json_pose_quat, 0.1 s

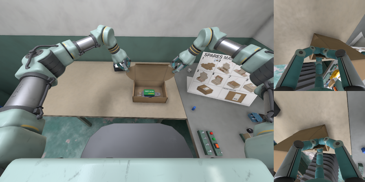R 598 -251 183, 6 38 -92, -78 -56 -28, 0, tips 0 -8 143, 7 0 143, -6 5 144. L 609 61 184, 3 -39 -92, 74 -61 28, 0, tips 0 8 143, 7 0 142, -6 -5 143. Base. Head 0 52. Camera 103 -1 603, 61 0 -79, 0 -100 0
{"right": {"position": [0.598, -0.251, 0.183], "rotation": [0.188, -0.881, 0.430, 0.059], "gripper": 0.000, "thumb": [0.000, -0.008, 0.143], "index": [0.007, 0.000, 0.143], "middle": [-0.006, 0.005, 0.144]}, "left": {"position": [0.609, 0.061, 0.184], "rotation": [0.186, 0.894, 0.401, -0.069], "gripper": 0.000, "thumb": [0.000, 0.008, 0.143], "index": [0.007, 0.000, 0.142], "middle": [-0.006, -0.005, 0.143]}, "base": [0.000, 0.000, 0.000], "head": [0.000, 0.909]}

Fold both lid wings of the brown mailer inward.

{"right": {"position": [0.589, -0.246, 0.183], "rotation": [0.197, -0.833, 0.512, 0.073], "gripper": 0.017, "thumb": [0.000, 0.009, 0.132], "index": [-0.019, -0.006, 0.125], "middle": [0.018, -0.012, 0.122]}, "left": {"position": [0.600, 0.056, 0.184], "rotation": [0.192, 0.852, 0.481, -0.081], "gripper": 0.012, "thumb": [0.000, -0.008, 0.133], "index": [-0.015, 0.009, 0.125], "middle": [0.015, 0.010, 0.124]}}
